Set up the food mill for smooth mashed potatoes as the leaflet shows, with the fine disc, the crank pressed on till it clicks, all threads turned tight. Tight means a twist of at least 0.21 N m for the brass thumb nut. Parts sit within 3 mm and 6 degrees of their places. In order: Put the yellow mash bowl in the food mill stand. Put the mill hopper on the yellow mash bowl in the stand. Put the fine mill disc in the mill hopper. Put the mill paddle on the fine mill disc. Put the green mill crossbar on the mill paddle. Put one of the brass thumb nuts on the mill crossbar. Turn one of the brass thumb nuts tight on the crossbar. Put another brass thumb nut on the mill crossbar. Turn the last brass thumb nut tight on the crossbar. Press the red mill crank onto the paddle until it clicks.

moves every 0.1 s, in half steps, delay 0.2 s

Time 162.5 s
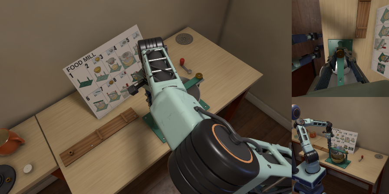C555 R494661350500600499426500567029e514569268

R499500502500558500500
R499500502500556500500
R499500502500552500500
R499500502500550500500
R499500502500546500500e488520493
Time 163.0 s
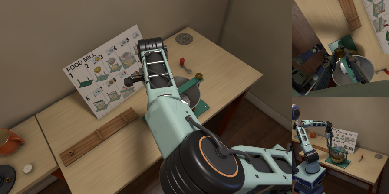C555 R494661350500600499467501594029e511574266

R499500502500542500500
R500500503500534500500
R502500501500526500500
R502500501502514501500
hold
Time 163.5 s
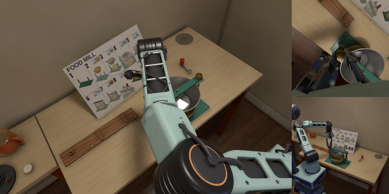C555 R494661350500600499498501600028e509578265

hold
R499500502500516500500
R499500502500530500500
R499500502501524498500
hold
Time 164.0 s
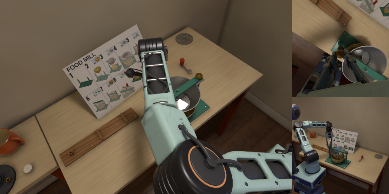C555 R494661350500600499512501599028e508579265

hold
R502498501500504500526
hold
hold
hold
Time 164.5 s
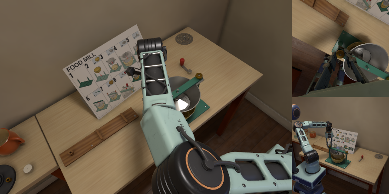C555 R494661350501600499516500599038e508579264

hold
hold
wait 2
R500484500500500500496e501498498
R500462500500498500500e507490498
R500436500500492500500e516476499
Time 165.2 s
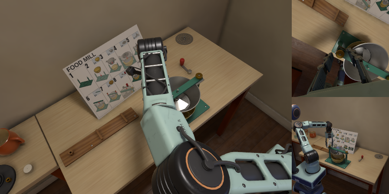C555 R494661350501600499517500599054e508579264

R502420504500480500500e521464505
R506432519500452500500e522458524
R508454543500426500500e521460545
R510494567500416500500
R514524585500412500500
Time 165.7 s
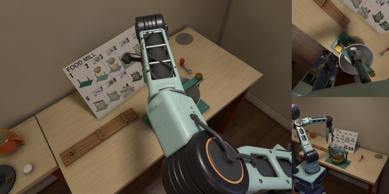C555 R495643355500600500482500598050e513570269

R516538593500410500500e504496592
R517540595500408500500e503506591
R515538591502410501500e506508586
R518538590502410501500e512510585
R521538590503410500500e514516585
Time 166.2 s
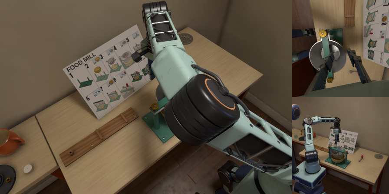C555 R499652379501600499415501552050e515569293

R523540587503410500500e518518580
R532540581502408501500e522516578
R542538578502410501500e526516573
R553538573502410501500e531514570
R559538568502410501500e534512565
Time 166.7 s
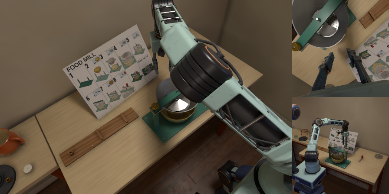C555 R507663401501600499405500470050e520574316

R565538563502410501500e538512563
R569540561501410498500
R571538559501410498500
R572538560503408500500
R571538559502408501500
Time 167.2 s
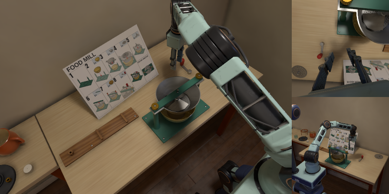C555 R523672417500600499452499412050e529578331

R567540557501410498500e546530556
R559546548501418498500e537534547
R541550535501428498500e532532538
R526546522502446501500e521524525
R510536510502466501500e509516512
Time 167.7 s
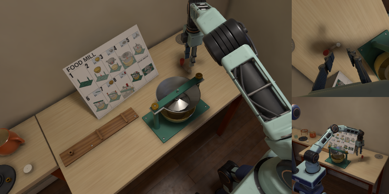C555 R542685432500600499537499407050e544587349

R502520501e502506504
R500506500501496498500
hold
hold
R498518499
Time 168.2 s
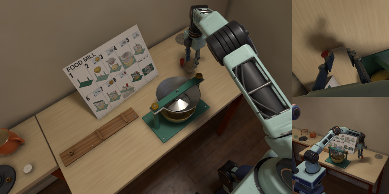C555 R543690433500600500551500414050e545589351

R497534500499500502500
R499548502
R502550501499498502500
R500544500
R500534500
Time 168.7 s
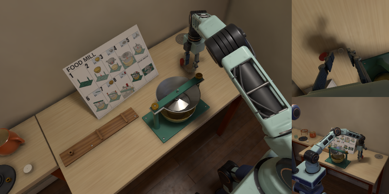C555 R543699433499600499552499414050e546594353

R500528500
R500526500
R500516500
hold
R501504498498500499500
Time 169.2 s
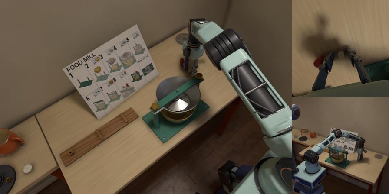C555 R543706433499600499552500415050e546598355

R500504500498500499460
R500504500498500499460
R501506498498500499460
R501506498498500499462
hold
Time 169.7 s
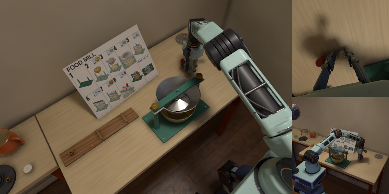C555 R543706433500600499552499415029e546598355

hold
R500502500
R500494500
R498482499
R500466500
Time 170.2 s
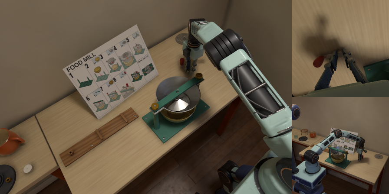C555 R543706433500600498552499415023e546598354

R500458500
R500464500e497482490
R500474500e498488493
R500486500e498494496
hold
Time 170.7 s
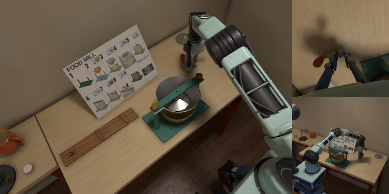C555 R543697433500600498552499415023e546593353

hold
R500482500500506500500
R500460500502512501500
R501434498502520501500
R500416497500526500500
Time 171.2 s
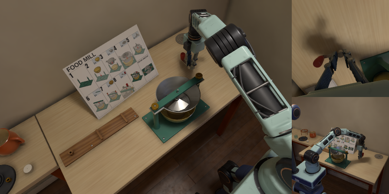C555 R543693433500600499548499413023e545591352

R497402490500534500500
R493398480500540500500e490452466
R483408455500546500500e478444449
R475426432497552500500e471438434
R470448413498552499500
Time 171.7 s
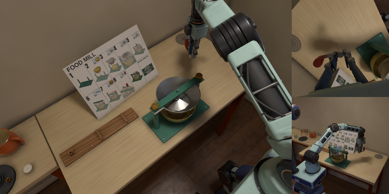C555 R541668428499600500516500401023e543577342

R464466404498550499500
R461476397498550499500
R461480397497550500500
R463480398497548500500e479458410
R463480398498548499500e483464408
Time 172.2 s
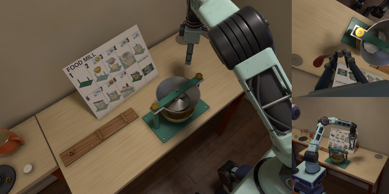C555 R531658403499600500468500405023e536560319

R461480397498548499500e492468410
R462482400498548499500e497472413
R466484408497546500500e501476421
R470488419497540500500
R480504443498526499500
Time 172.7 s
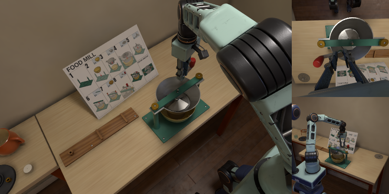C555 R521652376499600501430500429023e535551294

R490518470498512499500
R496518492498504499500
hold
hold
R498498499500500500500
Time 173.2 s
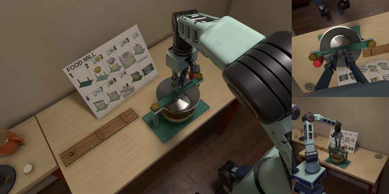C555 R519654368500600500421500438023e534550288

R498500499
R497506498
R497514498498500499500
R498516499
R500514500
R500514500
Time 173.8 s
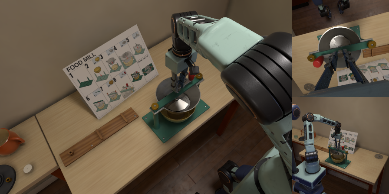C555 R518656368500600499421500438023e533551289

R500516500
R500518500
R500518500
R498522499
R498528499
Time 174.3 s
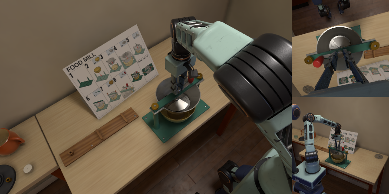C555 R518660368500600499421500438023e532552290

R498528499
R498528499
hold
hold
R498518499
R498508499e494504498
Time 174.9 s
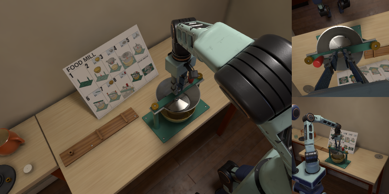C555 R518660368500600500421500439023e532552290

R498500499
R498492499
R498490499
hold
hold
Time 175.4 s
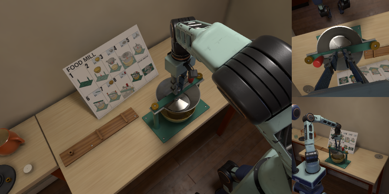C555 R518659368501600499421500438023e531552289

R498498499
R498502499
hold
R498502499499500502527
hold
hold
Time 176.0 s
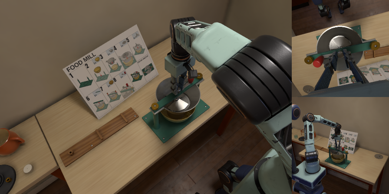C555 R518660368501600499421500438025e531552290

hold
hold
hold
R502498501
R502486501
R500470500
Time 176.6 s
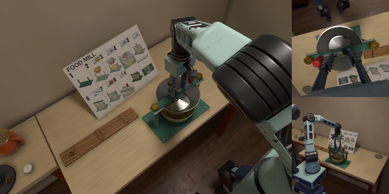C555 R518660368500600499421500438050e532552290

R501450498
R505434496
R511428485e535476473
R518428476e541474468
R525436466e550470465
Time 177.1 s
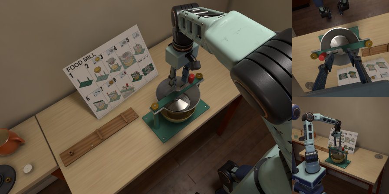C555 R519645367500600499421500438050e538547286

R530448462
R526464467
R518480476
R508492489
hold
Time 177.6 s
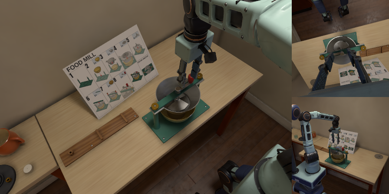C555 R525633358500600500421500438050e552540278

hold
R500500500
hold
hold
hold
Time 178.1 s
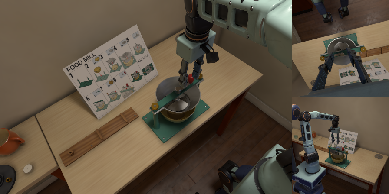C555 R526632358500600499421500438050e552540278

hold
hold
hold
hold
hold
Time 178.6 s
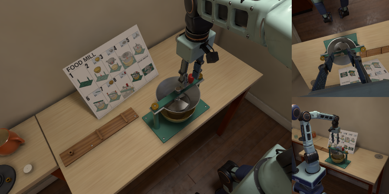C555 R525632358500600499421500438050e552540278

done
